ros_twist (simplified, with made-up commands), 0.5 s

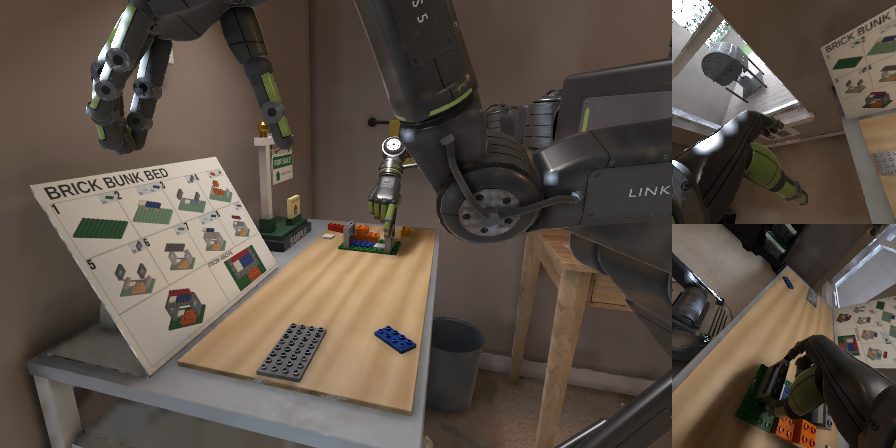R 280 -485 71, 2 1 -100, 40 92 2, 44, tips 15 7 124, 15 86 125, 7 45 63, -10 42 56, -22 42 51. L 582 134 337, 0 0 -100, -100 0 0, 96, tips 15 12 123, 21 -106 124, 4 -106 125, -13 -107 122, -28 -104 102. Base. Camera 510 443 348, -9 -96 -27, -100 9 0

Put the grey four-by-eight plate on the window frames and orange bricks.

right_twist: {linear: {x: 0.035, y: 0.067, z: 0.097}, angular: {x: 0.00, y: -0.01, z: -0.21}}
right_gripper: {position: 0.049}
right_thumb: {thumb_x: 0.000, thumb_y: -0.001, thumb_z: 0.000}
right_index: {index_x: 0.002, index_y: 0.006, index_z: 0.000}
right_middle: {middle_x: 0.000, middle_y: -0.001, middle_z: 0.019}
right_ring: {ring_x: 0.000, ring_y: -0.002, ring_z: 0.016}
right_little: {little_x: -0.001, little_y: -0.003, little_z: 0.014}
left_twist: {linear: {x: -0.001, y: 0.002, z: 0.000}, angular: {x: 0.00, y: 0.00, z: 0.00}}
left_gripper: {position: 0.096}
left_thumb: {thumb_x: 0.000, thumb_y: 0.000, thumb_z: 0.000}
left_index: {index_x: 0.000, index_y: 0.000, index_z: 0.000}
left_middle: {middle_x: 0.000, middle_y: 0.000, middle_z: 0.000}
left_ring: {ring_x: 0.000, ring_y: 0.000, ring_z: 0.000}
left_little: {little_x: 0.000, little_y: 0.000, little_z: 0.000}
cmd_vel: {linear: {x: 0.000, y: 0.000}, angular: {z: 0.000}}
